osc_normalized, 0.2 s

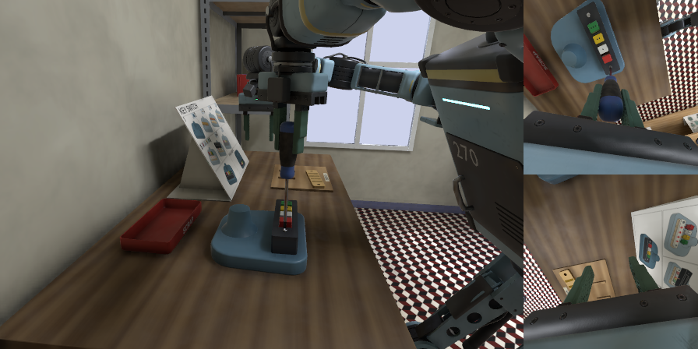R 575 -257 183, -1 0 -100, 100 1 -1, 58. L 488 94 241, -1 0 -100, -81 59 1, 29. Base. Camera 487 644 364, 8 -95 -31, -100 -9 2

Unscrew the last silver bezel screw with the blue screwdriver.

[0.000, 0.000, 0.000, 0.000, 0.000, 0.000, -0.06, 0.000, 0.001, 0.003, -0.007, 0.002, -0.647, 1.00, 0.000, 0.000, 0.000]
